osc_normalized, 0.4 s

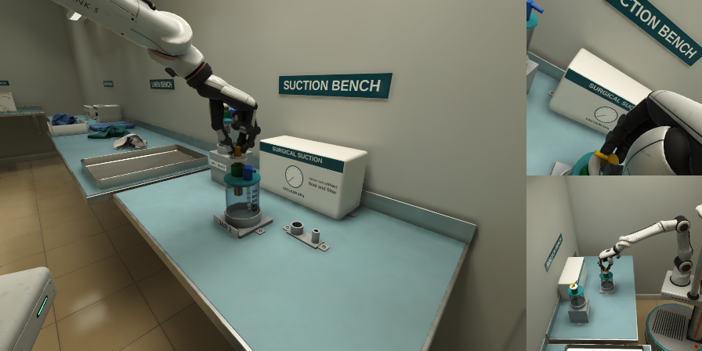R 620 274 232, 7 1 -100, 99 12 7, 8, tips 22 53 176, 33 80 177, 9 84 177, -14 61 79, -32 59 72. Base. Camera 423 -357 393, 38 86 -35, 91 -40 1

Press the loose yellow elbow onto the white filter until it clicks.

[0.002, -0.008, -0.003, -0.006, -0.001, 0.077, 1.00, 0.000, 0.000, 0.000, 0.000, 0.000, 0.000, 0.000, 0.000, 0.000, 0.000, 0.000, 0.000, 0.000, 0.000, 0.000, 0.000, 0.000, 0.000]
